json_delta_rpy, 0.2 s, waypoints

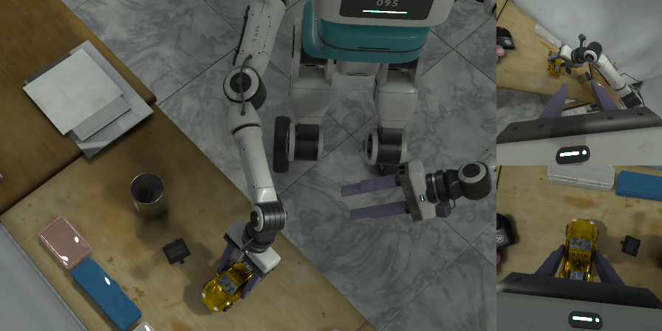R 706 -317 63, 27 -28 -92, -71 -71 1, 72. L 586 -67 282, 7 -92 -39, -40 -38 83, 60. Camera 1215 -263 1732, -44 -2 -90, -5 100 0

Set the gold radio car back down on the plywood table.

{"right": {"position": {"x": 0.7, "y": 0.0, "z": -25.9}, "rotation": {"roll": 0.2, "pitch": -0.3, "yaw": 0.1}, "grip": 0.48}, "left": {"position": {"x": -0.2, "y": -0.2, "z": 0.1}}}
